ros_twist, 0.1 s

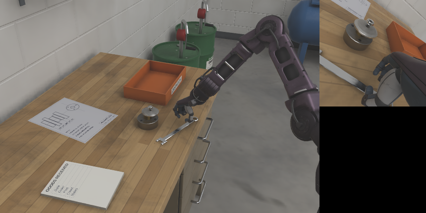R 271 -559 31, 7 7 -100, 34 -94 -4, 15, tips 14 20 90, 14 59 92, 5 37 62, -8 34 55, -18 33 50. Camera 768 326 736, -35 -77 -54, -91 41 0

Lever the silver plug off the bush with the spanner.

twist: {linear: {x: 0.015, y: 0.021, z: -0.055}, angular: {x: -0.10, y: 0.25, z: 0.12}}
gripper: {position: 0.015}
thumb: {thumb_x: 0.000, thumb_y: 0.000, thumb_z: 0.000}
index: {index_x: 0.000, index_y: 0.000, index_z: 0.000}
middle: {middle_x: 0.000, middle_y: 0.000, middle_z: 0.000}
ring: {ring_x: 0.000, ring_y: 0.000, ring_z: 0.000}
little: {little_x: 0.000, little_y: 0.000, little_z: 0.000}
